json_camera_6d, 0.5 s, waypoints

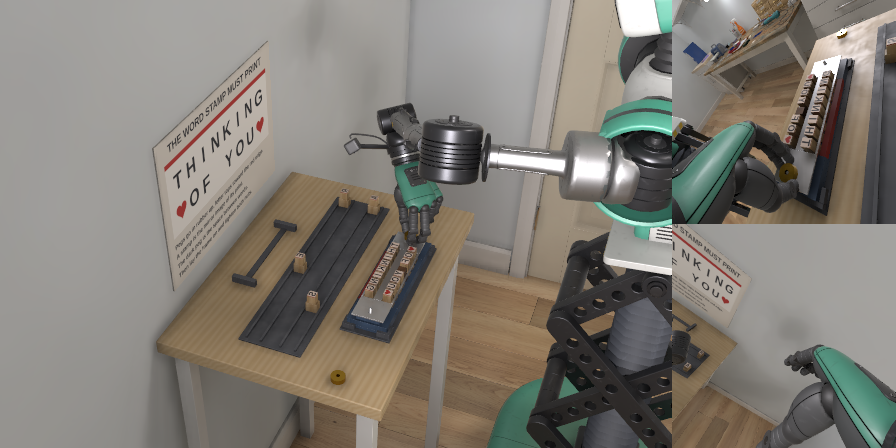R 243 -458 1704, 0 80 60, -93 -23 30, 96, tips 15 -12 123, 21 106 124, 4 106 125, -13 107 122, -28 104 102. L 144 17 1718, 1 81 58, -38 -53 75, 19, tips 15 -29 124, 24 -63 125, 6 -64 126, -10 -43 56, -22 -42 51. Base. Camera 1939, 0 -80 -60
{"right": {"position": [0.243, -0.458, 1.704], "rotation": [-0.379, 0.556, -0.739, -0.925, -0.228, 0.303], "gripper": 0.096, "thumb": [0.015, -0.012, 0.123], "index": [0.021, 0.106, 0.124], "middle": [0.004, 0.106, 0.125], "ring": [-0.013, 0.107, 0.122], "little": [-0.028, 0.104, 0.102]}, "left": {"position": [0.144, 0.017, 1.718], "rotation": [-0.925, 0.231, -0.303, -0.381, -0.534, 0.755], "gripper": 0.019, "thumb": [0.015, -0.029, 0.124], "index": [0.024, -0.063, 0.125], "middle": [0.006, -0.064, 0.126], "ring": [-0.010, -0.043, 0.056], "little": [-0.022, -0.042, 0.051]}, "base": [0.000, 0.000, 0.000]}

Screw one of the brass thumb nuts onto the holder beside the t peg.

{"right": {"position": [0.244, -0.458, 1.703], "rotation": [-0.379, 0.557, -0.739, -0.925, -0.229, 0.303], "gripper": 0.096, "thumb": [0.015, -0.012, 0.123], "index": [0.021, 0.106, 0.124], "middle": [0.004, 0.106, 0.125], "ring": [-0.013, 0.107, 0.122], "little": [-0.028, 0.104, 0.102]}, "left": {"position": [0.145, 0.013, 1.715], "rotation": [-0.534, 0.506, -0.678, -0.845, -0.295, 0.446], "gripper": 0.028, "thumb": [0.016, -0.025, 0.125], "index": [0.024, -0.068, 0.125], "middle": [0.006, -0.069, 0.126], "ring": [-0.010, -0.043, 0.056], "little": [-0.021, -0.041, 0.051]}, "base": [0.000, 0.000, 0.000]}
